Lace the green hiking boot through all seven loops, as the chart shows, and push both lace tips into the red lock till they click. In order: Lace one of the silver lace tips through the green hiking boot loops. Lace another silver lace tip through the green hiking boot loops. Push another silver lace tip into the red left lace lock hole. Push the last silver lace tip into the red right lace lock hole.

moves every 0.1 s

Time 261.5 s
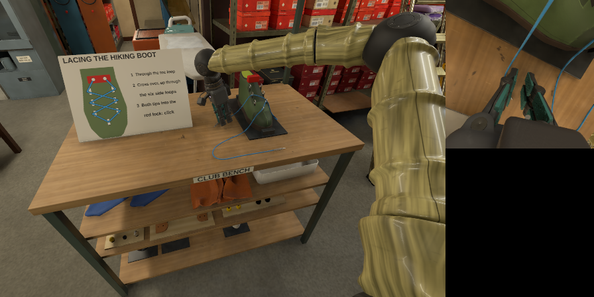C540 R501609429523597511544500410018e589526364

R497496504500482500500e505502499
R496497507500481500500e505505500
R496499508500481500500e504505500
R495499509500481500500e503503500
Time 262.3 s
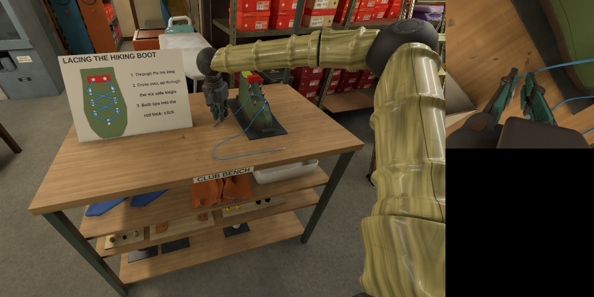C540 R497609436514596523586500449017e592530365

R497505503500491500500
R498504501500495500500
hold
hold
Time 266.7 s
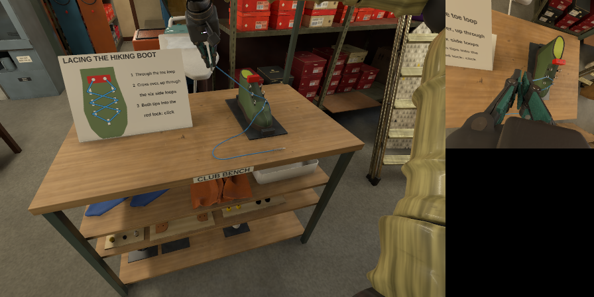C540 R489549421509585552598484509005e597504348

R494447484507486497500e507485484
R494447484508486497500e507485484
R494447484508485497500e508487485
R494447484508485498500e509489486
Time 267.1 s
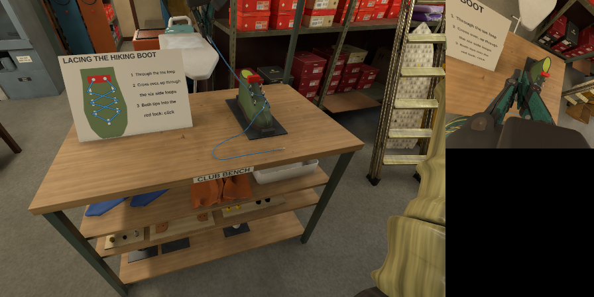C540 R486523413498578563592477531005e600498341

R495447484508485499500e509491486
R495449485508485499500e509493487
R497458488507485499500e511498491
R499471493506484498500
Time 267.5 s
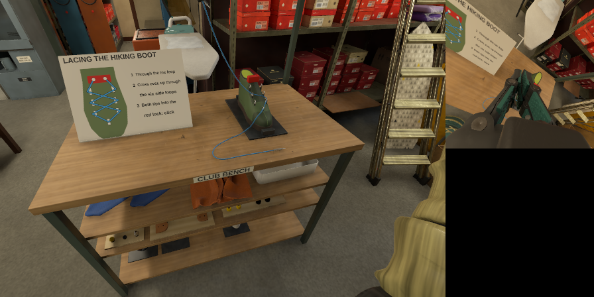C540 R485504408487571569584472546005e604495336

R504495501503483497500
R508516508500482497500
R510529514499482497500e524531511
R511534516498482496500e523533511
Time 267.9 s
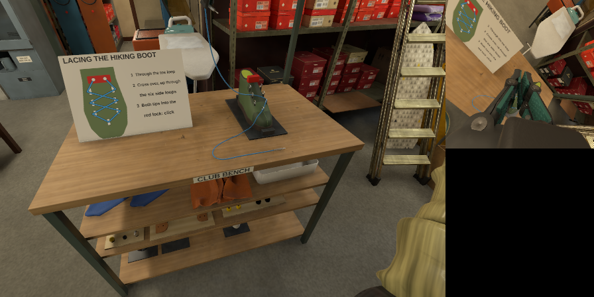C540 R488510411470571564566467568005e613504338

R511536515499481495500e521533510
R511536515499481495500e520531508
R512536515499482495500e518530507
R512536515500482495500e516529507
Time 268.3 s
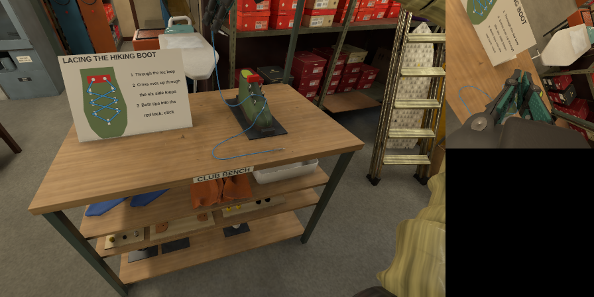C540 R493523417461574555545464582005e621517341

R511536515500481495500e515529506
R511536515501481495500e513526505
R512536515501482495500e512526505
R512535514501482496500
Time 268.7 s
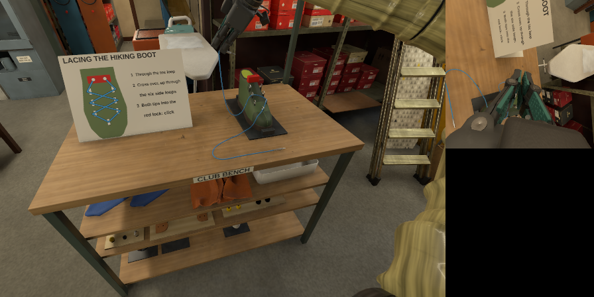C540 R498539423453577544518460590005e627529344

R511535514502481496500
R511535514502481496500
R512535514502482496500
R513535513503482496500e505523505
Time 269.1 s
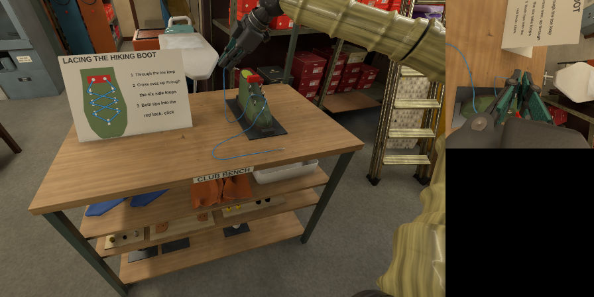C540 R504557430447579530487457589005e630538346

R517532510504482496500
R521530506504482496500
R527526502503482496500
R530522500503483497500
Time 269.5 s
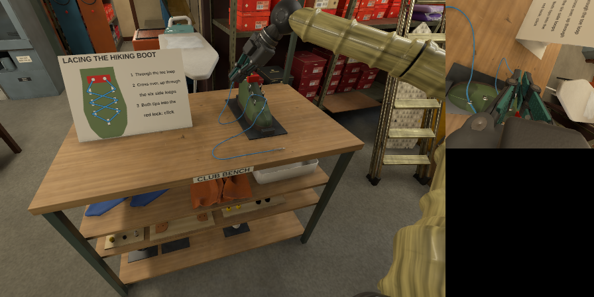C540 R514569433444581520461454580005e634547345

R530519502503486498500
R526515506502490498500
R522511511501495499500
R517507513500498499500e502508500
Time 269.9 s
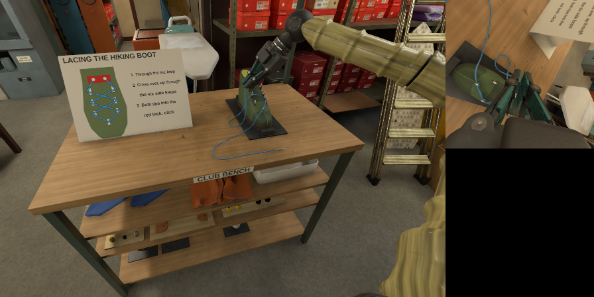C540 R525575436443581515451452573005e639552342

R513504511
R508503507
R503501503
hold
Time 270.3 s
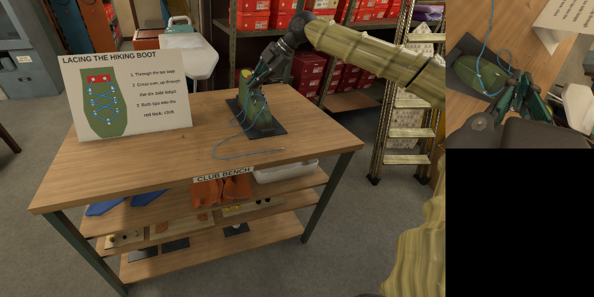C540 R529576439444581514450453573005e639553342

hold
hold
hold
hold
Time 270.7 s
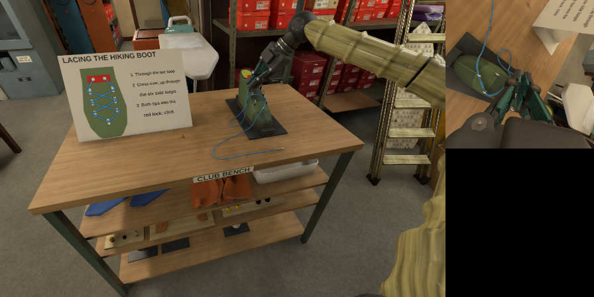C540 R528576439444581514450453573005e639553342

hold
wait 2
R500500501
R500501504
R500501505
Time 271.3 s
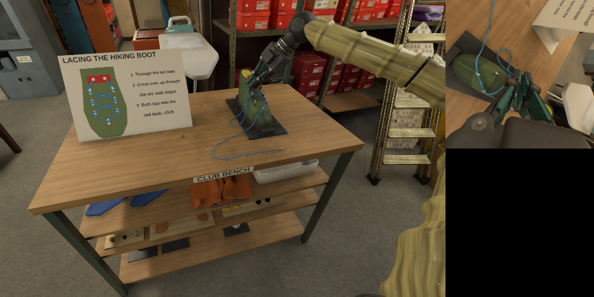C540 R529577440444581514450453573005e639553343

R500501504501499500500
R501501504501500500500
R502501504501502500500
R502500504501503500500
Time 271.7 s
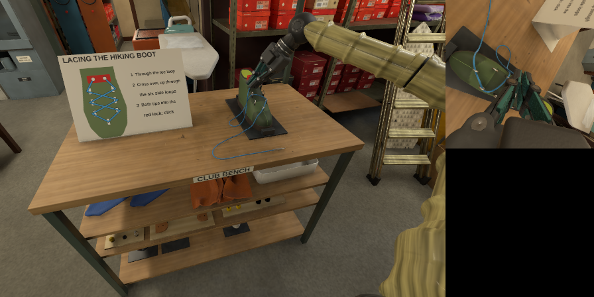C540 R529578442444581516451452573005e638553343

R502500503501504500500
R503500503501504499500
R503500504501504499500
R503500504501504500500
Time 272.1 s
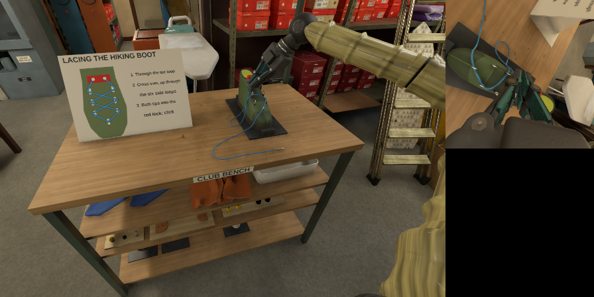C540 R531578444445581520455451575005e639553343

R503501503501505500500
R503501503500507500500
R502500503500510501500
R502499503500511502500
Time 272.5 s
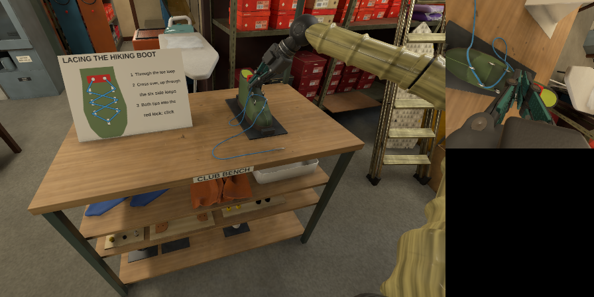C540 R532578445447581527465451580005e640553341

R503499503501510502500
R502500502501507501500
hold
R499499500
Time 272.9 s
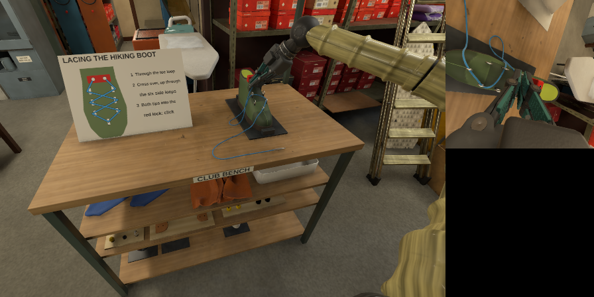C540 R533578446449580532473450582005e642553340

hold
R499499500499500500510
R499500499500500500509
R499500499500500500500
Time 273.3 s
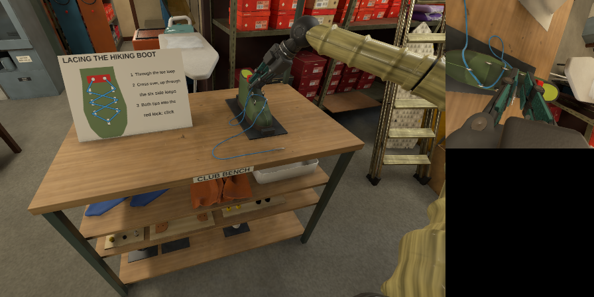C540 R533578446448580532473450582015e641553340

hold
hold
R499496498
R500492496
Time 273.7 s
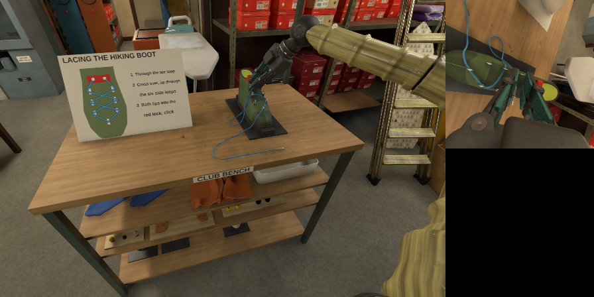C540 R533577446448580531473450582015e641553340

R500490494
R500491494
R499494496
R499497498
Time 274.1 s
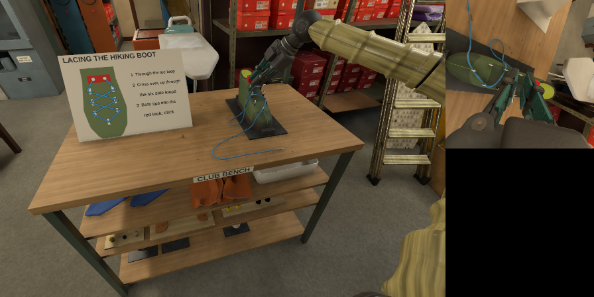C540 R533574444448580531473450582015e642552339

hold
hold
R504500502500501496500
R509500505500502492500
R513500507499503488500e492492506
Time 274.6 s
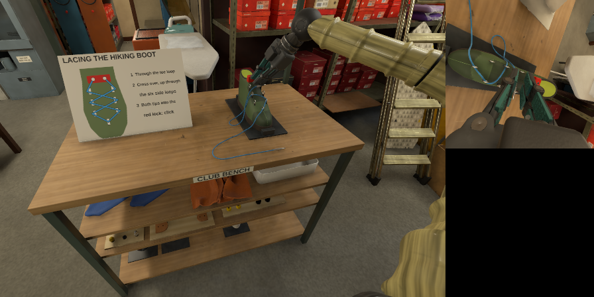C540 R534575445452582532472451583015e641551339

R517501508499504484500e488489509
R518501509499504483500e487487509
R517500509500504483500e487486508
R516502509500504484500e487488508
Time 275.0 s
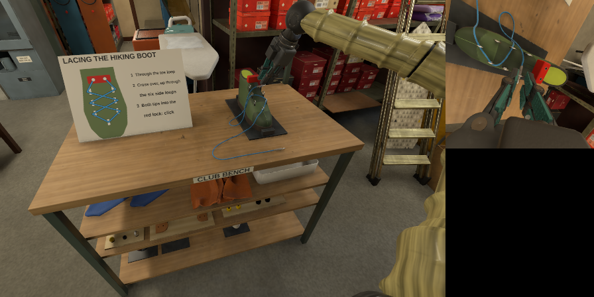C540 R543576449475591533466460585015e636546343

R514504509500504485500
R508509508500503490500
R502513506500502495500
R500513505
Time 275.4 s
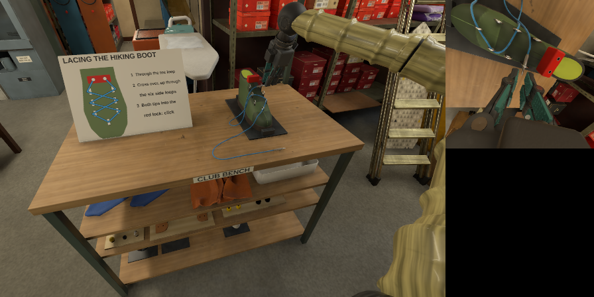C540 R547579453490594533464466587015e632543346

R499509503
R499504501
hold
hold
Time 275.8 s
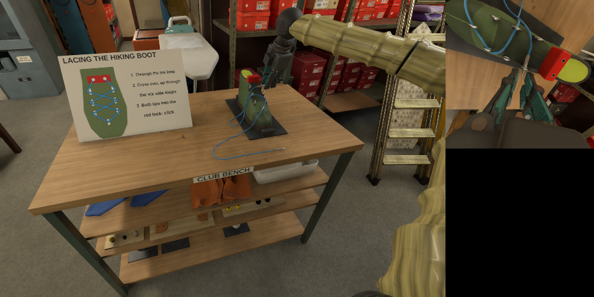C540 R547582454491594533464466587015e632544346

R500500499500500500485
hold
R499499500
R499499500
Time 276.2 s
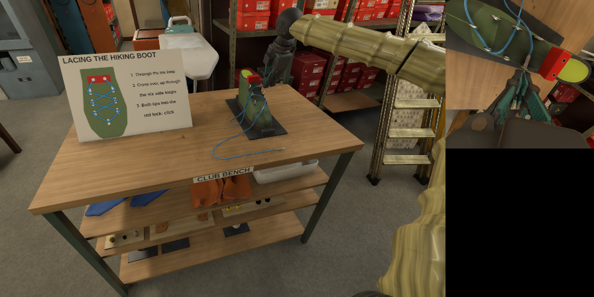C540 R547582454491594533464466587002e632544346

hold
hold
R501498500501500498500
R504496501502500496500
R507494502503500494500
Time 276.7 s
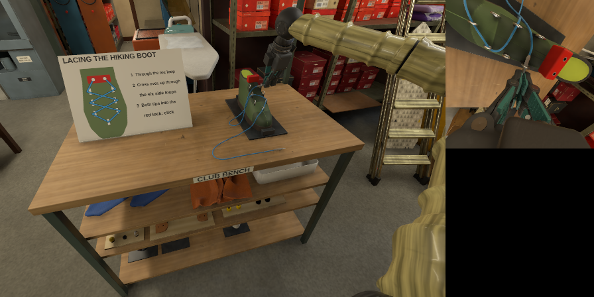C540 R548582454493594534463466586002e632543346

R510493504504501491500
R512493505504500491500
R513493507504499492500
R517491510503499494500e500500500
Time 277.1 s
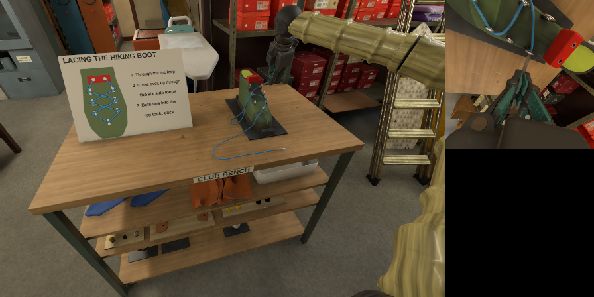C540 R553579456504592540458466584002e631541346

R522490513502498495500e502502499
R530490517e503502498
R536490521500498499500e504502497
R541491524500498500500e504503498
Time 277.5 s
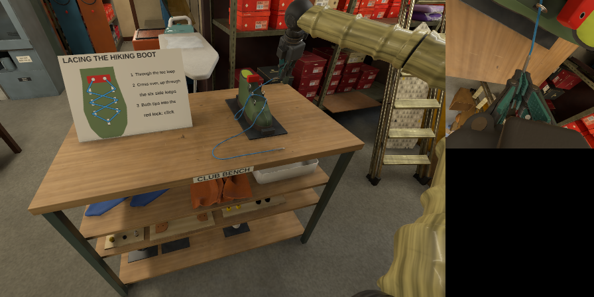C540 R565575464507591541455467583002e632541345

R545493526e504504498
R546495526501499500500e502504500
R546496526501498500500e500502501
R546496527e497502503
